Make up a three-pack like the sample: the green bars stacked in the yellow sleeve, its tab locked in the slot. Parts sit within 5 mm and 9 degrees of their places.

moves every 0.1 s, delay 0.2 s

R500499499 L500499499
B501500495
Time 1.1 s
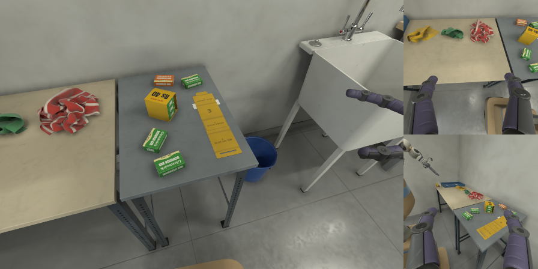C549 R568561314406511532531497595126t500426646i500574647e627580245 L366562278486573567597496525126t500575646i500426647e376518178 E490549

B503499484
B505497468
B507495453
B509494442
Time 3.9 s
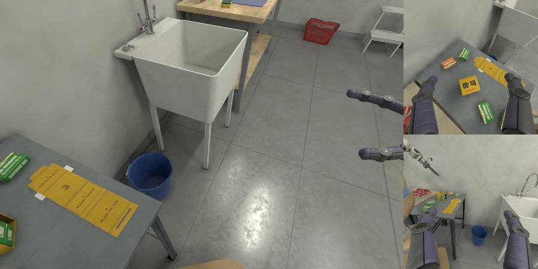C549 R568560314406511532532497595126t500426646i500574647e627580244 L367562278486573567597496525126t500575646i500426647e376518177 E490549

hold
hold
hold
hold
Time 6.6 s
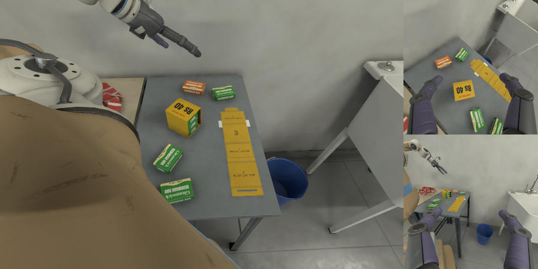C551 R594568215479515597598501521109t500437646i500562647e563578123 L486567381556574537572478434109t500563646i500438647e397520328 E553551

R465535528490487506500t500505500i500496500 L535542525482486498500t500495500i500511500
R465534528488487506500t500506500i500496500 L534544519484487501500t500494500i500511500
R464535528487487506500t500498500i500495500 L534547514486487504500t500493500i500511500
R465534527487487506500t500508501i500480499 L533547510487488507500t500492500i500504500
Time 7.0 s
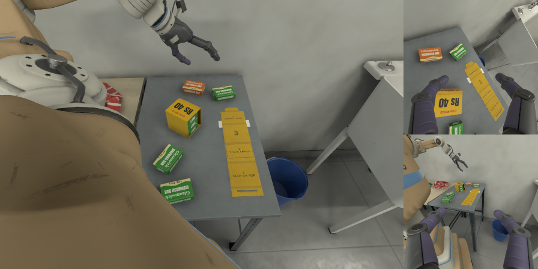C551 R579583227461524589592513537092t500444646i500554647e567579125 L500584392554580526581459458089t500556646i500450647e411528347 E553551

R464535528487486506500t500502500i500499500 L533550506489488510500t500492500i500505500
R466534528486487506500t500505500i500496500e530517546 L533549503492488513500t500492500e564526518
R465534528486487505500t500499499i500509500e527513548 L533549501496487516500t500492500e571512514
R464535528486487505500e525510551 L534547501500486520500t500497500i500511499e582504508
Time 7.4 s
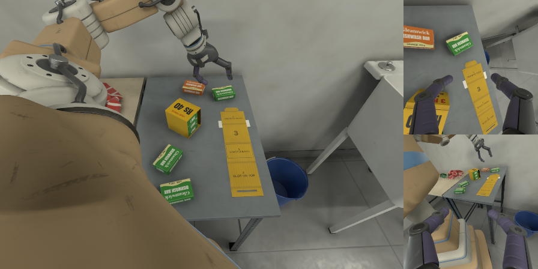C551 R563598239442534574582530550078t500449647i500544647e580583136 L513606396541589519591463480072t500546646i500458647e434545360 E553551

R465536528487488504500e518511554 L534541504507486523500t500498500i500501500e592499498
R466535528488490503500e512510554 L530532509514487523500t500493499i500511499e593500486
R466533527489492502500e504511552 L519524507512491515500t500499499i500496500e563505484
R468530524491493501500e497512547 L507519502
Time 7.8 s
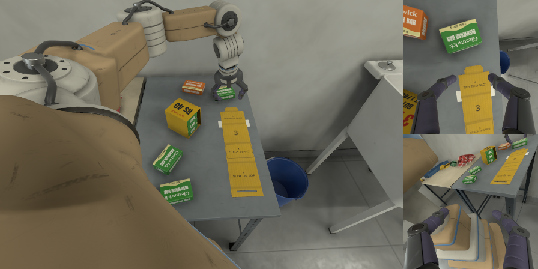C551 R547614251428541555569546556085t500448646i500550647e589588157 L526626398509596526600491498061t500541646i500464647e467549362 E553551

R473523519494495500500 L499511500t500503500
R482515513496497500500
R491507506 L499499498501500500500
R499501501
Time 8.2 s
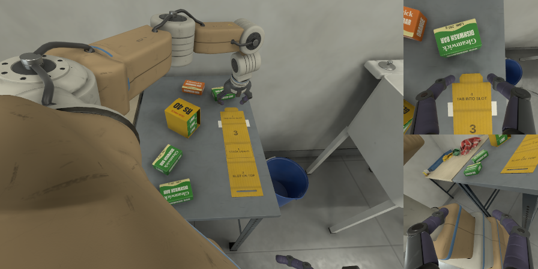C551 R535626260422545543562554557085t500448646i500551647e588593175 L529633400499594533600500504062t500540646i500461646e483551358 E553551

R501499499
hold
hold
hold
R500498498 L499497498
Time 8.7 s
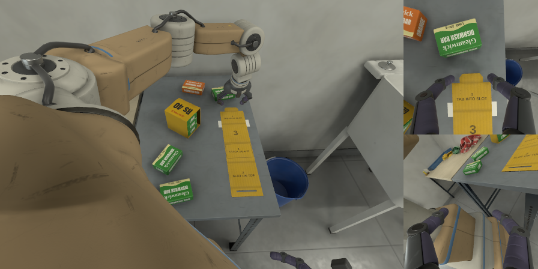C551 R534627262422545542562554557085t500448646i500551647e587594179 L529633400498594534600500504063t500540646i500461646e483551358 E553551

L499496497
hold
hold
hold
L500499498
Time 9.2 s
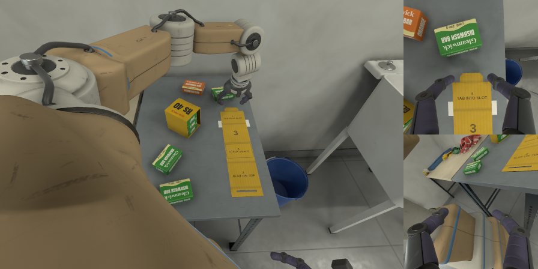C551 R534627261422545542562554557085t500448646i500551647e587594178 L529633399499594534600500504063t500540646i500461646e482551358 E553551

L501501498500501500500
L502502498
L502503498
L501503498
L499504498
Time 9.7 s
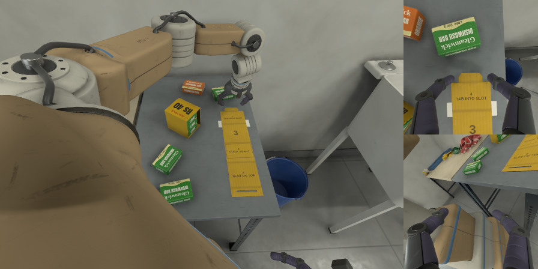C551 R534627261422545542562554556085t500448646i500551647e587594178 L530634399499594534600500503063t500540646i500461646e483551358 E553551

L499504499
L499504499
L499504498
L499504498
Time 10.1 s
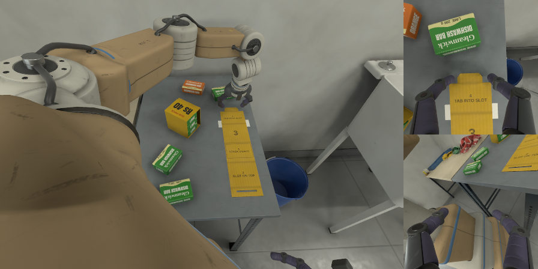C551 R534627261422545542562554557085t500448646i500551647e587594178 L530636399499594534600500503063t500540646i500461646e484552357 E553551

L499504499
L499503499
L500501498
L500498498
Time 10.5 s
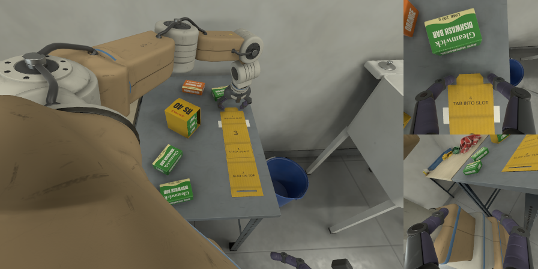C551 R534627261422545542562554557085t500448646i500551647e587594178 L530639399499594534600500503063t500540646i500461646e484554357 E553551

hold
L499498499
hold
hold
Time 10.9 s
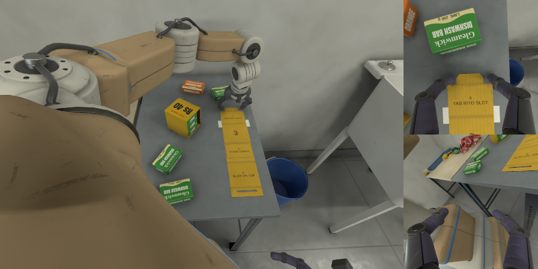C551 R534627261422545542562554557085t500448646i500551647e587594179 L530639399499594534600500503064t500540646i500460646e484554357 E553551

hold
L500499498
L500500498i500500501
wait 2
L499500496
L499500494
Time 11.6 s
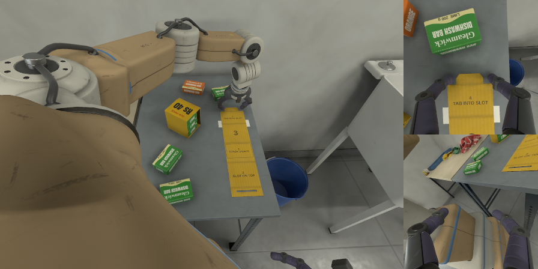C551 R534627262422545542562554557085t500448646i500551647e587594179 L530639399498594534600501503064t500540646i500460647e484554357 E553551

L499500492500500499500i500501500
L499500491
L500500489
L500500486
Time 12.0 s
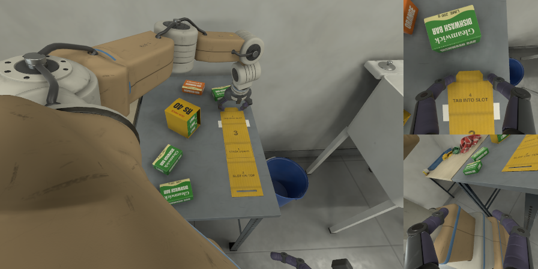C551 R534627262422545542562554557085t500448646i500551647e587594179 L530638397499594534600500503064t500540646i500460647e484554357 E553551

L500500481
L499500479
L500500478
L500500477
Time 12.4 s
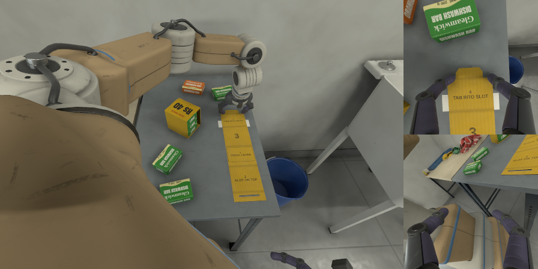C551 R534627262422545542562554557085t500448646i500551647e587594179 L530638392499594534600500503063t500540646i500461646e482555358 E553551

L500500477e502497500
L500500478e504494500
L500500477e506496499
L500500477i500499501e506496499
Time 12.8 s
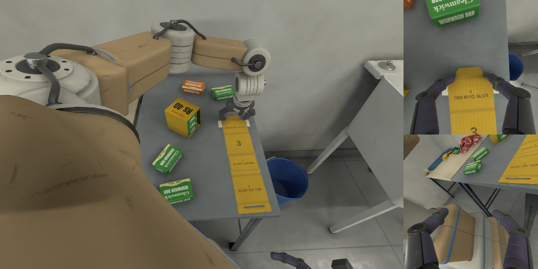C551 R534627262422545542562554557085t500448646i500551647e587594179 L530638383499594535600500503063t500540646i500461646e482555358 E553551

L500500477e507494499
L500500477e508494498
L500501479i500499500e508494498
L500501482e508494498
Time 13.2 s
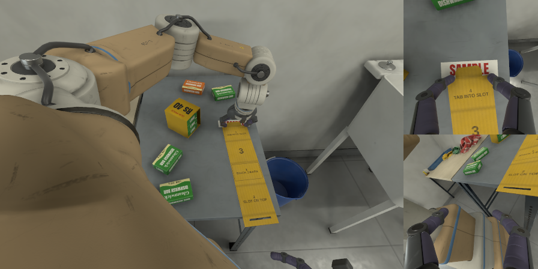C551 R534627262422545542562554557085t500448646i500551647e587594179 L531638374499594535600500503063t500540646i500461647e484552358 E553551

L500501486e507495498
L499499490i500499501e504495499
L499492496e503491500
L499483501e501483502
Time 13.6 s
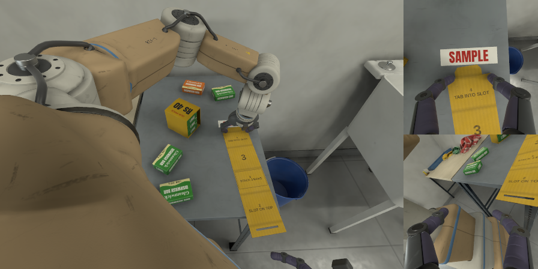C551 R534627262422545542562554557085t500448646i500551647e587594179 L531639368499594534600500503064t500540646i500460646e487549357 E553551

L499476502e501478502
L499474501i500501499e502476501
L499483500
hold
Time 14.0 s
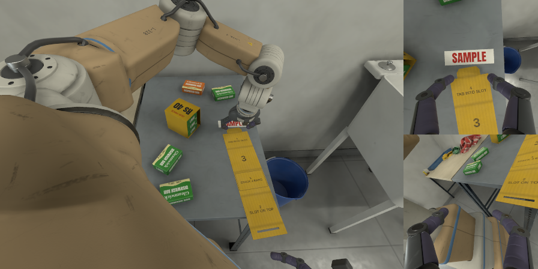C551 R534627262422545542562554557085t500448646i500551647e587594179 L531632368499594534600500503065t500540646i500459647e487543358 E553551

hold
hold
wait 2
Rt500515500i500489500 L491491495499502501500t500508500i500491500e494492503
L481484490497504502500e488482505
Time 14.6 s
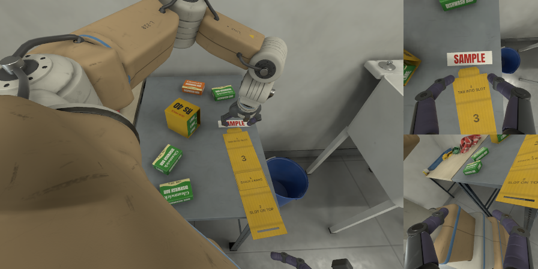C551 R534627262422545542562554557085t500448646i500551647e587594179 L531629368499594534600500503063t500540646i500461646e487539358 E553551

Ri500489500 L470476485494506503500e479472506
Rt500503500i500490500 L461471481491509504500i500497500e470461506
Rt500504500i500495500 L455471478489511505500e462462505
Rt500503500i500495500 L452472476487513505500e455474504
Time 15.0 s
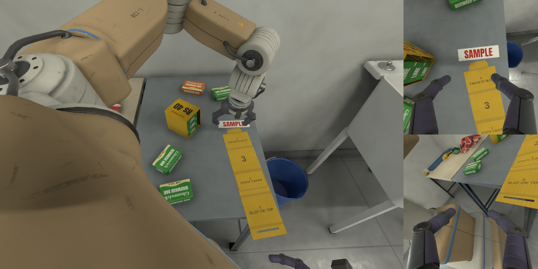C551 R534627261422545542562554557061t500463646i500540647e587594179 L521622364499596529600503496079t500548646i500453646e481532360 E553551

Rt500506499i500492499 L450480475485515505500e449490504
Rt500501500i500499500 L449489475485515505500
Ri500499500 L449501475485515504500
Ri500502500 L449510475486514503500
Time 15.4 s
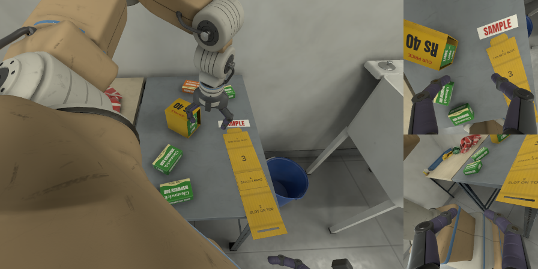C551 R534627262422545542562554557049t500467646i500532647e587594179 L501613354497599511597506475080t500548646i500452646e462521362 E553551

L452516476488512502500
L458517478490510501500
L466514482493507501500
L477509488496504500500
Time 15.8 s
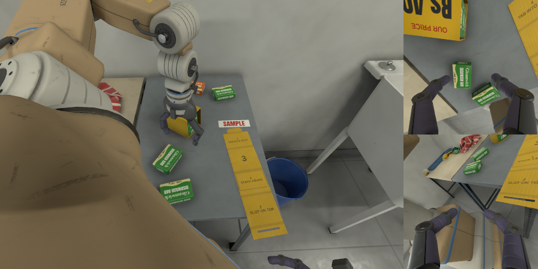C551 R534627262422545542562554557051t500466646i500533647e588594179 L481618344494600493590502456080t500548646i500452646e440528361 E553551

L489504493
L496500497
L500498499500500501500
hold
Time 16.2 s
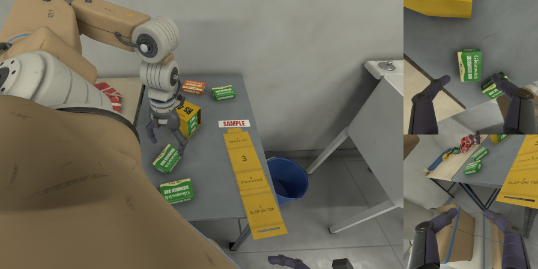C551 R535627262422545542562554557051t500466646i500534647e588594179 L473622339494599488587500451080t500548646i500452646e429534358 E553551

L500499499
L499501499t500499500i500501500
L499510498t500493500i500509500
L499521498t500496500i500504500
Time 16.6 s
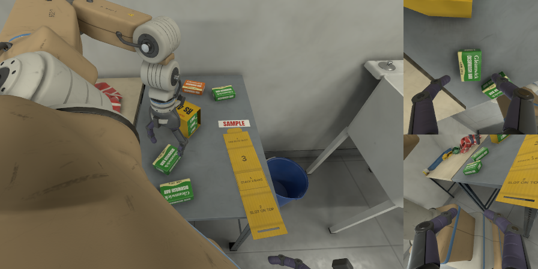C551 R534627262422545542562554556051t500466646i500534647e588594179 L472622340493599488587500451080t500548646i500452646e430534358 E553551

L498527498500501500500t500492500i500511500
Re500500502 L499526498t500501500i500499500e506511503
L499521498
L499513498
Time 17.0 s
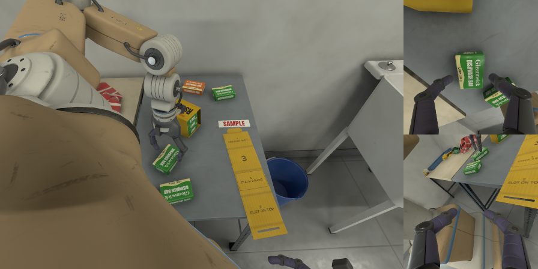C551 R534627262422545542562554556051t500466646i500534647e588594179 L472631339492599488587501450066t500542646i500460647e432536359 E553551

L499506498
hold
hold
hold
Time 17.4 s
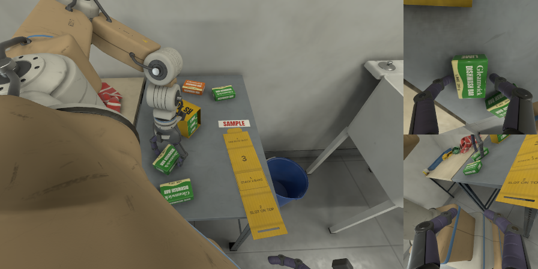C551 R534627262422545542562554557051t500466646i500534647e587594179 L472637339493599488587500450071t500544646i500457646e434539360 E553551

Lt500488500i500512500
hold
Lt500488500i500512500
Lt500498500i500503500
Lt500493499i500512498
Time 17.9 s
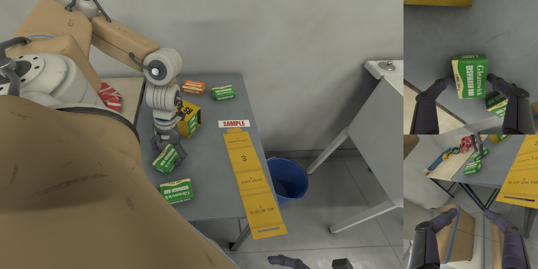C551 R534627262422545542562554556051t500466646i500534647e587594179 L472637339493599488587500450056t500537646i500464647e434539360 E553551

Lt500487497i500522495
Lt500484496i500525493
Lt500481496i500526493
Li500526493
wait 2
Rt500512500i500488500 L501485499
L505473498500498500500
Rt500513500i500488500 L520473494500487500500
Rt500506500i500488500 L535480489500475500500
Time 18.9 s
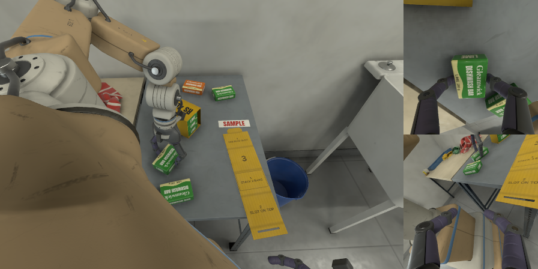C551 R534627262422545542562554556047t500468646i500532647e587594179 L472635339493599488587500450052t500534646i500466646e433538359 E553551

Rt500506500i500495500 L545488487500464500500
Rt500505500i500495500 L546495487500457500500
Rt500504499i500496499 L543498487500454500500
Rt500508497i500488496 L539498488500454500500
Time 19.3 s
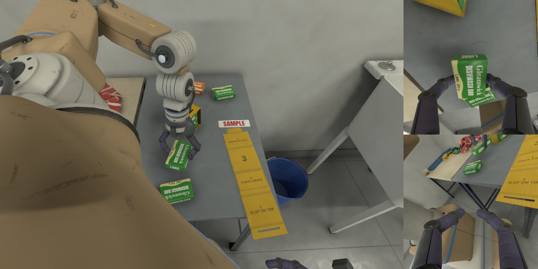C551 R535627262422545542562554556020t500481646i500518647e588594179 L485627336497599487598500480052t500534646i500466646e442535362 E553551

Rt500503499i500496499e500500502 L537498489500454499500e532498502
Rt500499501i500501501 L538498488500452499500
L537497489500453499500
L538498488500454500500
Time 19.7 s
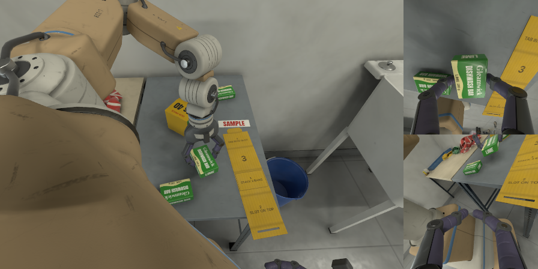C551 R534627262422545542562554557005t500488644i500510645e587594179 L502627331506599488589500546052t500534646i500466646e457535364 E553551

Rt500499500 L539498488500454500500
L542498487500454499500e549500488
L543499487500457499500e550499484
L542500487500463500500
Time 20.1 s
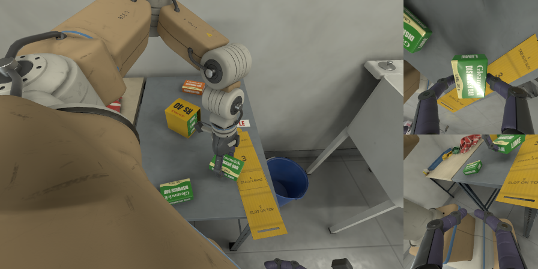C551 R534627262422545542562554556013t500485646i500514647e587594179 L519627326512599495540500592052t500534646i500466646e474535362 E553551

L531505490500475500500
L516509494500488499500
L506507498500495499500
hold
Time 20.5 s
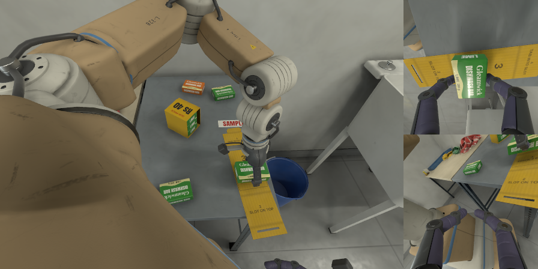C551 R534627262422545542562554557013t500485646i500514647e587594179 L535628322513599502489500599052t500534646i500466646e493536355 E553551

hold
L499498499
L499499499
L497506499
L496512500
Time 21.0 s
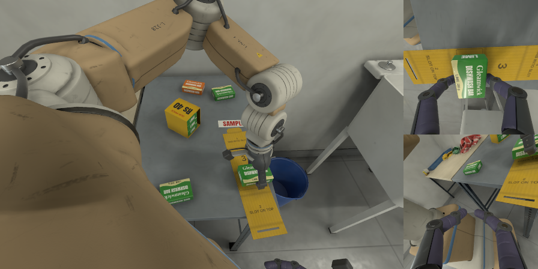C551 R534627262422545542562554557013t500485646i500514647e587594179 L537630321514599502485500599052t500534646i500466646e495538354 E553551

L497513500
L499509500
L499504499
hold
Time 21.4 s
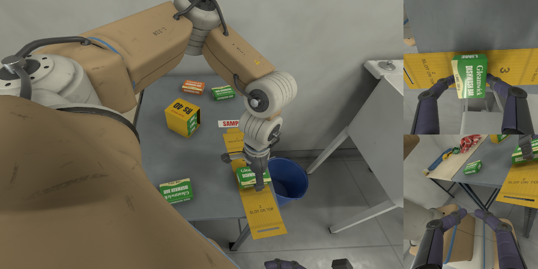C551 R534627262422545542562554557013t500485646i500514647e587594179 L537635322514599502485500599052t500534646i500466646e494541354 E553551

L499499499
hold
Lt500486497i500520496
L499499499500500498500t500495499i500507499
L499499499500500497500t500501500i500499500
L499499499500500499500t500503500i500497500
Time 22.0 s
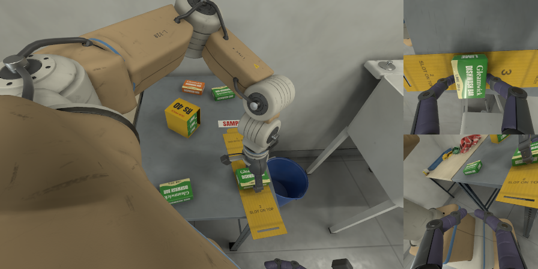C551 R534627262422545542562554557013t500485646i500514647e587594179 L537636322514599502485500599052t500534646i500466646e494542354 E553551

L499496500500500502500t500505500i500495500
L499487500t500514500i500486500
L499478503t500512500
L496477520t500508500i500492500
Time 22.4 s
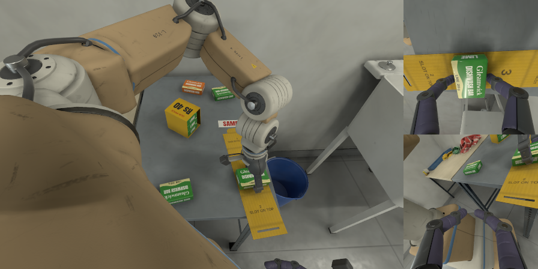C551 R534627262422545542562554557013t500485646i500514647e587594179 L536636322515599502485500599059t500538646i500463647e494542354 E553551

L493482537500499499500
L490488550500499497500e460489516
L489493555501499496500
L489495557502498496500
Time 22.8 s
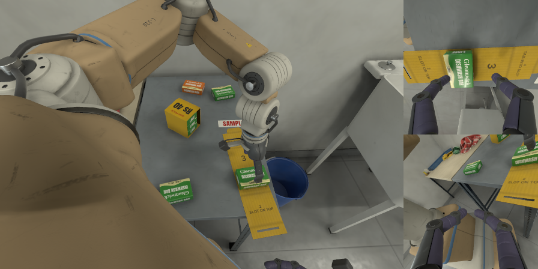C551 R534627262422545542562554557013t500485646i500514647e587594179 L535628330515599502484500599081t500549646i500452647e487536358 E553551

L488496556502498496500
L489495557501498495500
L489495557501498495500
L489495555502498495500
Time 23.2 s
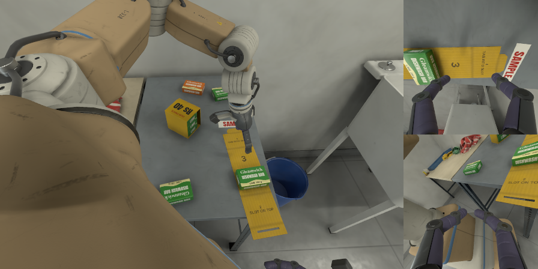C551 R534627262422545542562554556013t500485646i500514647e587594179 L531626354520598504482500598081t500549646i500452647e470535363 E553551

L489495555502498495500
L489495556502497495500
L490496555502497495500e498500500
L489496555502498495500e505500501
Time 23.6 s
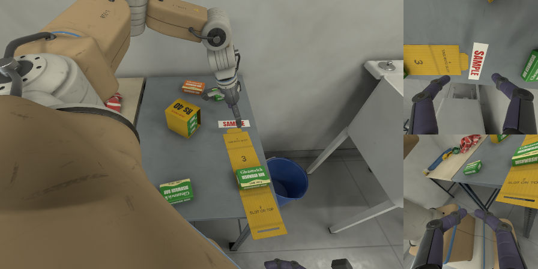C551 R534627262422545542562554556013t500485646i500514647e587594179 L527625378528596505479501598081t500549646i500452647e459536364 E553551

L490495554502499496500
L490495553502498497500
L491496548501498497500t500499500
L493496538
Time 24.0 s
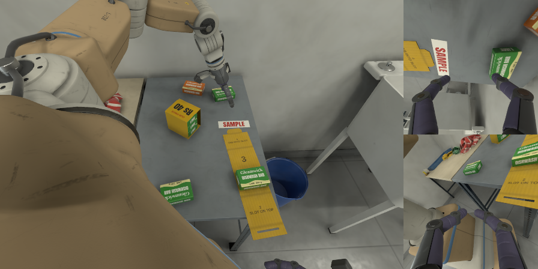C551 R534628261422545542562554557013t500485646i500514647e587594178 L523624403534594507477501597081t500549646i500452647e460537364 E553551

L495496525502499499500
L497496513
hold
hold
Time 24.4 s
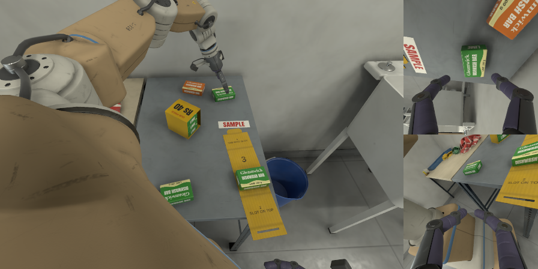C551 R534628261422545542562554556013t500485646i500514647e587594178 L520624419536593508475501597080t500548646i500452647e473541362 E553551

hold
hold
L500498497
L500498496
hold
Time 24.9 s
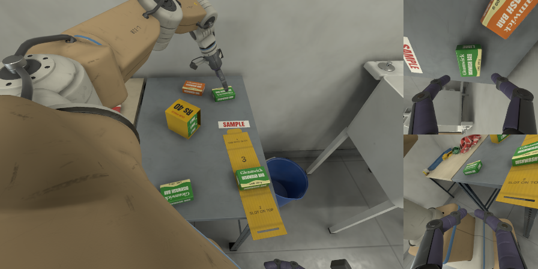C551 R534628261422545542562554556013t500485646i500514647e587594178 L520623421536593509475500597080t500548646i500452647e474542362 E553551

hold
hold
L500509497t500499500i500503500
L502520497t500493500i500511500
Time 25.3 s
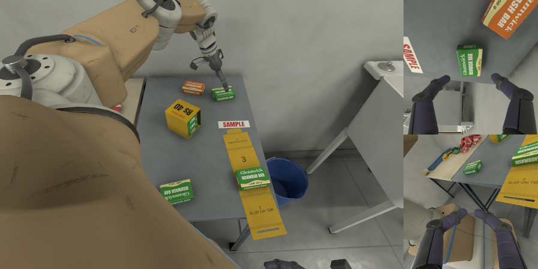C551 R534628261422545542562554557013t500485646i500514647e587594178 L520623421536593509475500597080t500548646i500452647e474542362 E553551

L503526497t500498500i500504500
L504525498t500491499i500513499
L502520498t500501500i500498500
L501512498t500501500
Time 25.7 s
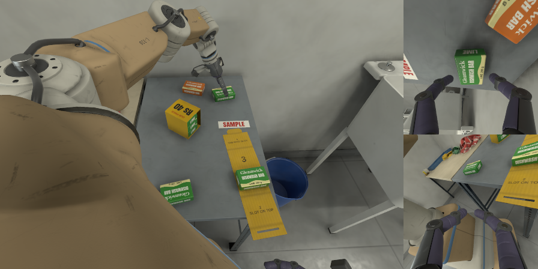C551 R534628261422545542562554556013t500485646i500514647e587594178 L521633420536593509475501597070t500544646i500458647e478548360 E553551

hold
L499499497
L499498497
hold
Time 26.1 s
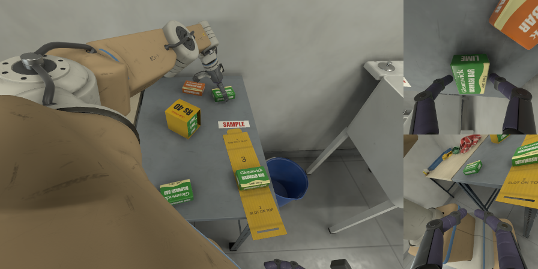C551 R534628261422545542562554557013t500485646i500514647e587594178 L522638421536593509475500597071t500544646i500457647e482556357 E553551

hold
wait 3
L499496496
hold
hold
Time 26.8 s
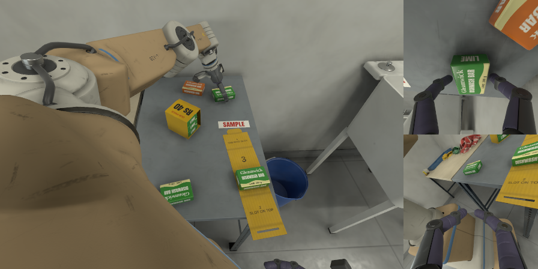C551 R534628261422545542562554557013t500485646i500514647e587594178 L522638421536593509475500597071t500544646i500457647e482556357 E553551

hold
Lt500494500i500506500
Lt500488500i500512500
Lt500488500
Lt500499500i500503500
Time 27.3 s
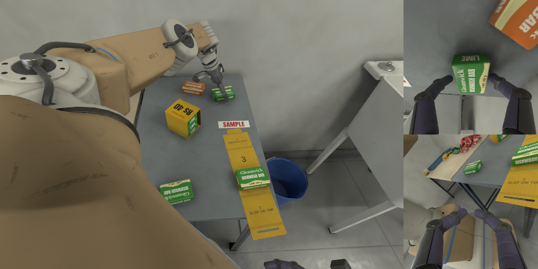C551 R534628261422545542562554557013t500485646i500514647e587594178 L522638420536593509475500597067t500542646i500459647e482555357 E553551

Lt500496499i500508498
Lt500489497i500518495
Lt500484496i500524494
hold
Lt500482496i500525494
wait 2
L499484497
L499473493500502500500
